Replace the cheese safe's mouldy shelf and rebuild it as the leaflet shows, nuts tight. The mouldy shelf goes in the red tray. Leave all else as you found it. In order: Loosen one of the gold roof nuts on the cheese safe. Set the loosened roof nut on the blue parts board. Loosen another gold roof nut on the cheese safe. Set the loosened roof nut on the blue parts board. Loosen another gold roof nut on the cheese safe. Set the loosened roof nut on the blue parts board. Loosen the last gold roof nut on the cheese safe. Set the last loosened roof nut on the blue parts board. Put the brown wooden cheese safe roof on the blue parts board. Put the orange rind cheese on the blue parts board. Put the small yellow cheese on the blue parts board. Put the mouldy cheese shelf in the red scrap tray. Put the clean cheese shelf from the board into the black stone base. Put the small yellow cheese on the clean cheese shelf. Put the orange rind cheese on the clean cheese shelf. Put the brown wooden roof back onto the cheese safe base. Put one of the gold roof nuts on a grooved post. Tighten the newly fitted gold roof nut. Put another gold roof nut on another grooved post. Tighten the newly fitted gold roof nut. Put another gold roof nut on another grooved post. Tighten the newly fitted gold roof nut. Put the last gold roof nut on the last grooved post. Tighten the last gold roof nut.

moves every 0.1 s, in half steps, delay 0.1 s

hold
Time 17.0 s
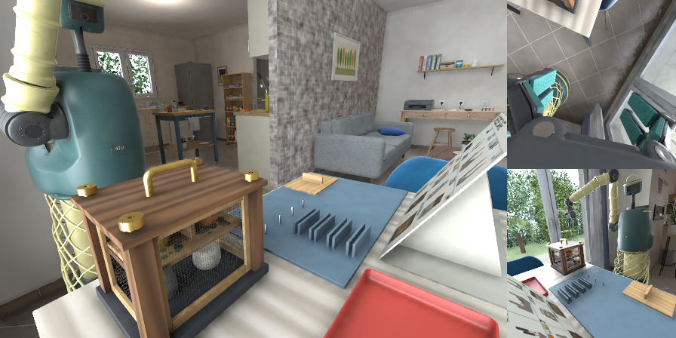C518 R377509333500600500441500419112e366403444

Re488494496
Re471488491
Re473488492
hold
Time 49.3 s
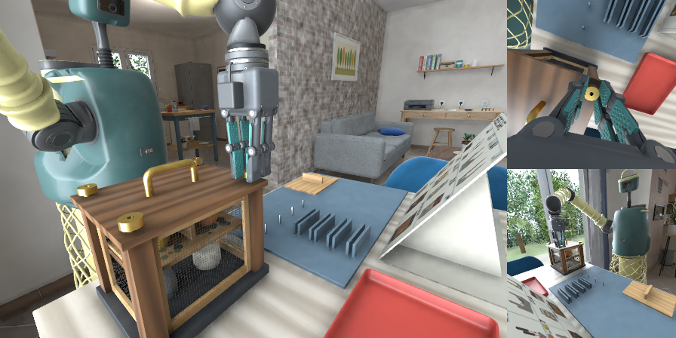C518 R498532344500600500589500454021e384438337

R501496502500392500500e490544462
R501496502501390502500
R500496500501398502500
R500496500500438500500e496524481
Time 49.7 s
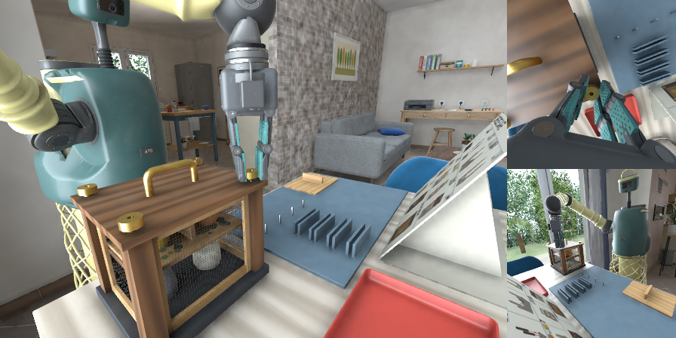C518 R498532344500600500594500533021e382447330

R501496502500480500500
hold
hold
R501496502500502500512
R500496500500508500500
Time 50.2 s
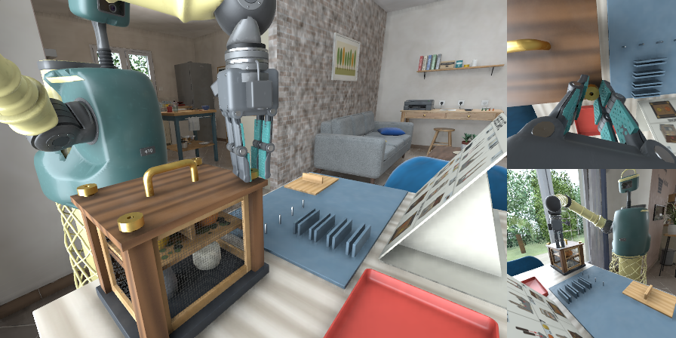C518 R498532344500600500591500542021e382449328

R500496500500526500500
R499500503500546500500
R499500503499574498500e502474520
R499500503500598500500
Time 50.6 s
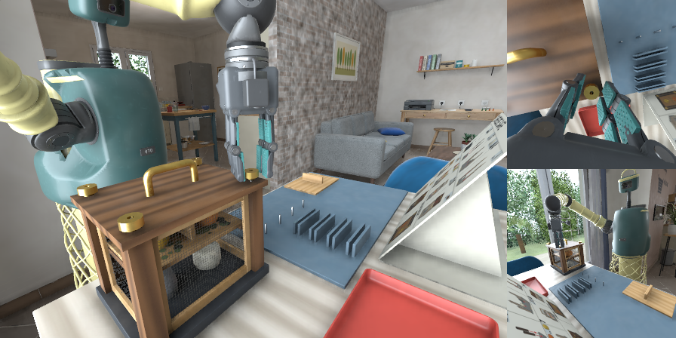C518 R498532344500600500599500516033e382445331

R500500500500608500500e507460533
R501498502500610500500
R499500503500608500500
R498500501499610498500e510458542
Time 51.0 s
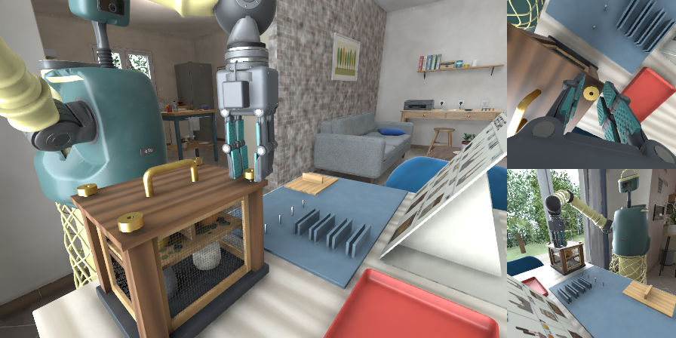C518 R498532344500600500579500439033e384435340

R500498500499610498500
R500498500502608499500
R501498502500608500500e518456556
R501500502500608500500
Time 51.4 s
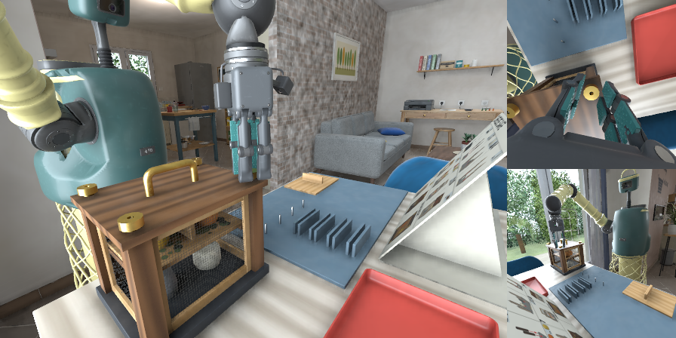C518 R498532344500600501508501400033e388426351

R498500501500610500500
R500498500500610500500e526460570
R501498502500610500500
R501500502500600500500e528470569
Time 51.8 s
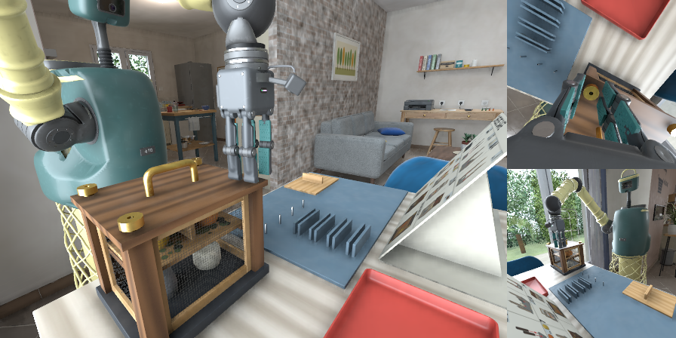C518 R498532344500600500439500421033e392419362

R498500501498562501500
R500500500498522501500
hold
hold
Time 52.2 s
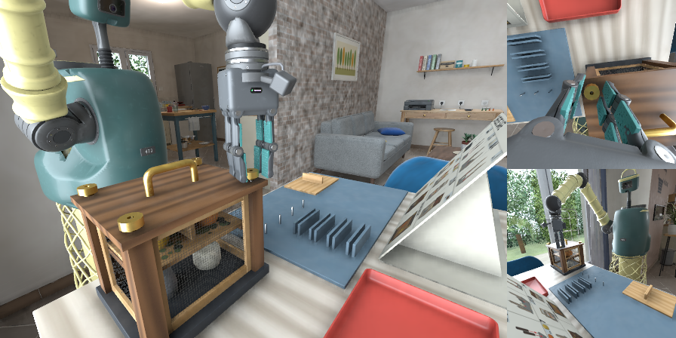C518 R499532344500600500409500459033e397415372

R498498501500496500479
R498498501500492500500
R500500500500476500500
R498500501500454500500e483514462
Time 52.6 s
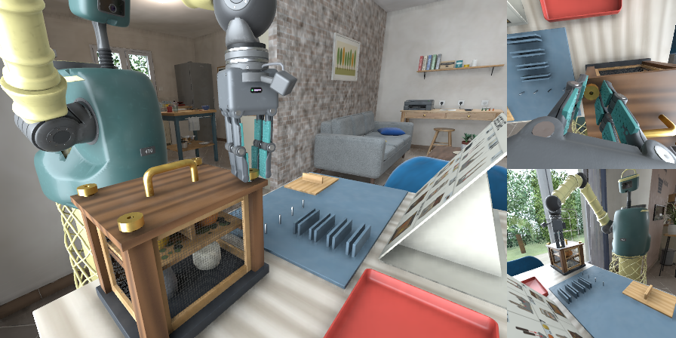C518 R499531344500600500411500454021e396415370

R498500501500424500500
R498500501500400500500
R500500500500392500500e472540426
R500500500501392502500
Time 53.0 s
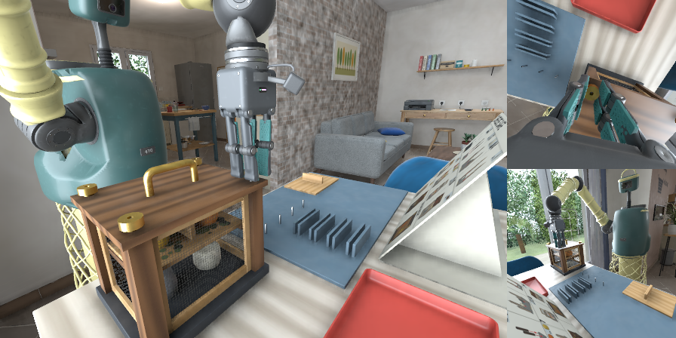C518 R498531344500600500455500411021e390422357

R500498500501390502500e476546433
R501498502500390500500
R501498502500390500500e481548442
R501498502500390500500
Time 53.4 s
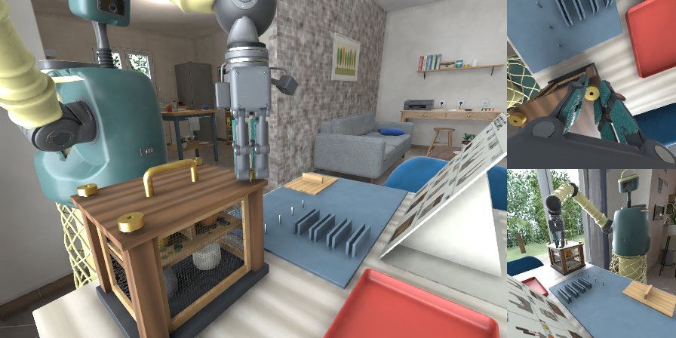C518 R498532344500600500525500403021e386429347

R500498500501390502500
R500498500501392502500e488546454
R500498500500392500500
R500498500500392500500e492544461
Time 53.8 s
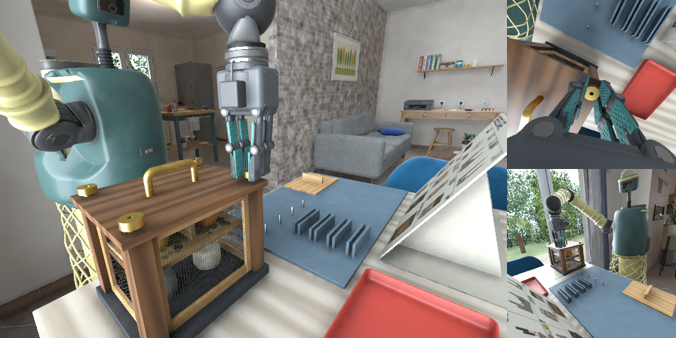C518 R498531344500600500593500464021e383441334

R501500502501392502500
R501500502501398502500
R501496502500436500500
R498492501e496510493
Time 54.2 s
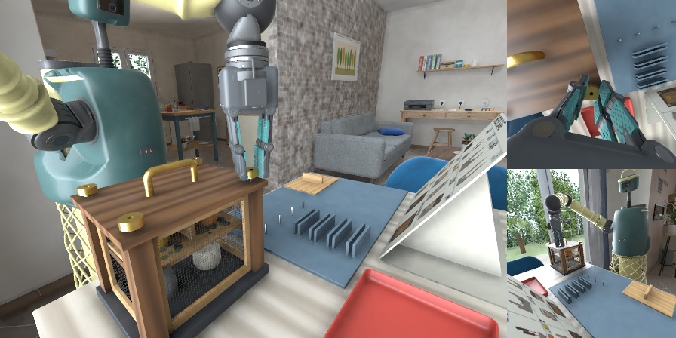C518 R498531344500600500592500538021e382448329

R501492502500496500500
R500498500
hold
hold
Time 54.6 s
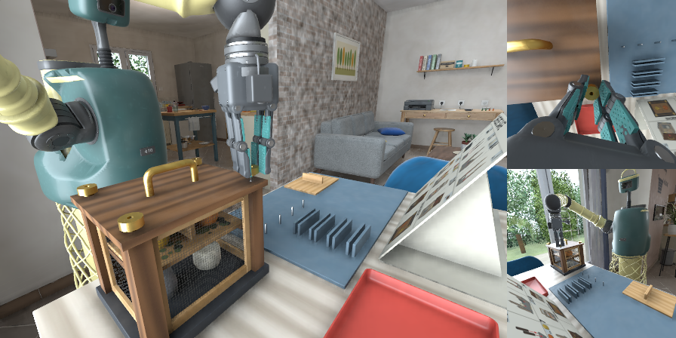C518 R498530344500600500591500542021e381449328

R499470503
R502444508500504500500
R514442536500514500500
R526462566498526501500e533466537
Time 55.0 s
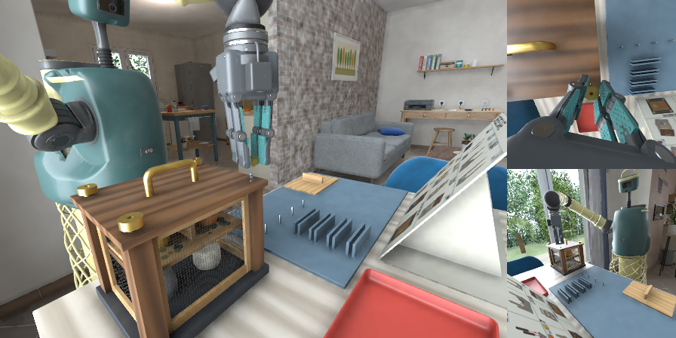C518 R499523346500600501592499540021e382445331

R538486587498534501500e548468544
R541504596500538500500e556470549
R540524594502540499500e558474550
R540538590501542497500e560480549
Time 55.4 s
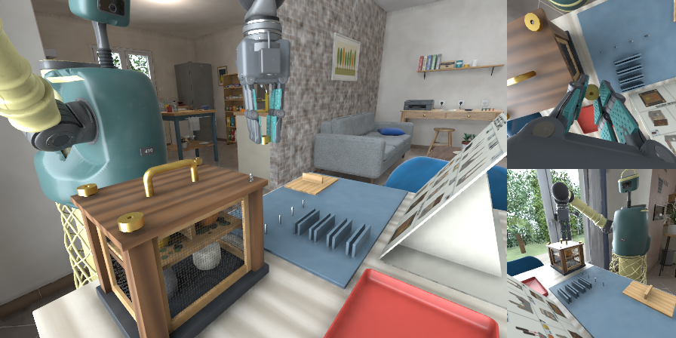C518 R507521364499600500599501515021e394438342

R537550585501542497500e560488549
R535558581502540499500e562492548
R534562580502538499500e563496549
R534564580502540499500e565498553
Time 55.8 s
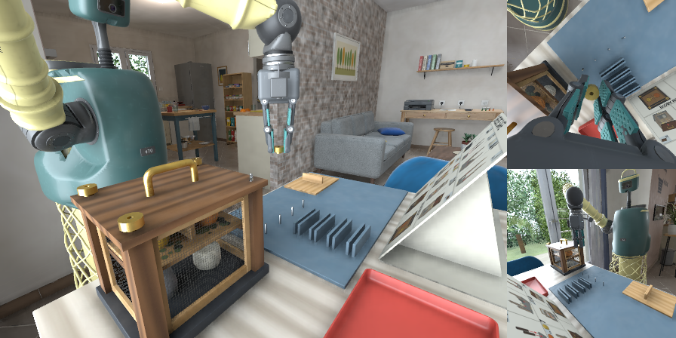C518 R515532383500600500599500483021e408435353

R533566578499540498500e564502556
R533564578499540498500
R533562578502538499500
R533562578502538499500
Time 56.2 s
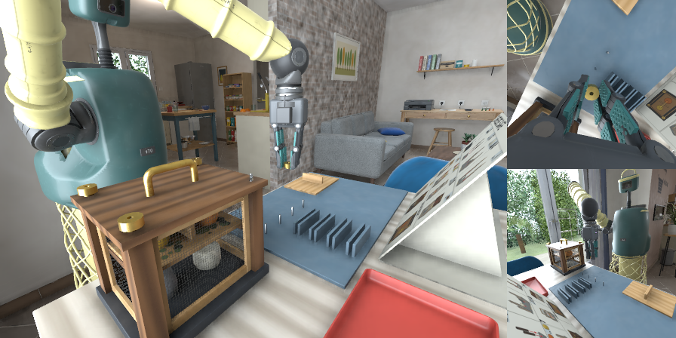C518 R523546400500600500589500454021e423436367

R532564576499540498500
R532564576499540498500e564516567
R530570573501536497500
R526576561502530499500
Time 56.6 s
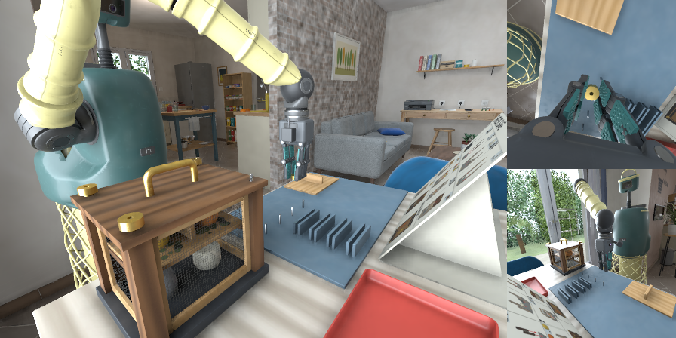C518 R530560417499600500571500430021e437440382

R517572538502520499500
R507564517
R502546503501502497500
R500530500
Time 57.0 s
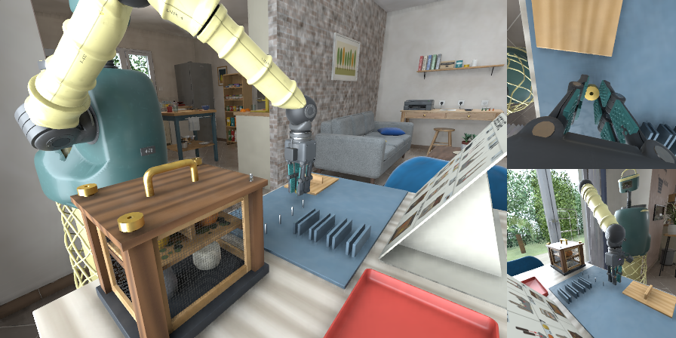C518 R533576424500600500562500422021e445446388

R498514501
hold
hold
hold
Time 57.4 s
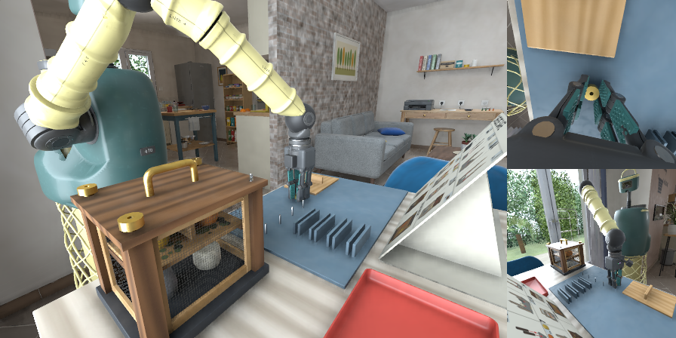C518 R534578424501600500562500422021e445446388

R500504500499500503515
hold
R500504500500500500500
hold
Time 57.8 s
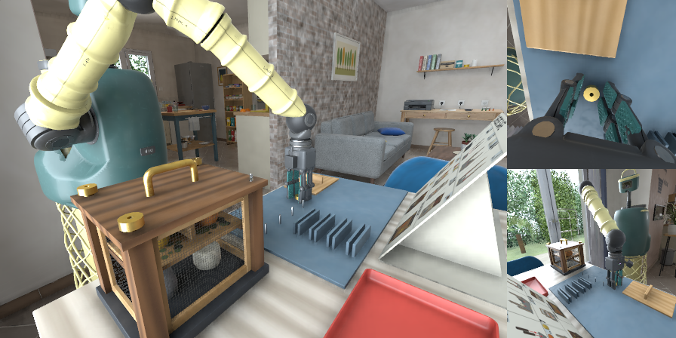C518 R534579424500600500562500421036e446447388

R497482499
R497454499500502500500
R488430491500518500500e465458495
R471418477500542500500e449440499
